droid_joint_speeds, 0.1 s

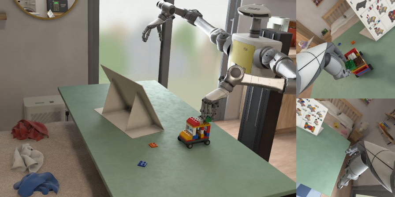R joints 62 105 -44 103 -82 69 -159, 510 -440 328, 0 0 -100, 100 0 0, 104, tips 9 -10 133, 25 112 135, 6 113 135, -11 113 131. L joints 32 81 -31 116 57 -65 49, 606 459 139, 2 2 -100, -100 -8 -2, 14, tips 15 -29 134, 17 -71 135, 7 -48 68, -11 -47 60. Torso joints 638. Base. Camera 1457 1680 749, -38 -86 -34, -92 38 6

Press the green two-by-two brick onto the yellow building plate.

[0.00, 0.01, 0.00, 0.01, 0.00, 0.00, 0.00, 0.00, 0.000, 0.000, 0.000, 0.000, 0.000, 0.000, 0.000, 0.000, 0.000, 0.000, 0.000, 0.000, -0.03, -0.04, -0.02, -0.02, -0.06, 0.03, 0.01, 1.00, 0.000, 0.000, 0.000, 0.000, 0.000, 0.000, 0.000, 0.000, 0.000, 0.000, 0.000, 0.000, 0.000, 0.000, 0.000, 0.00]
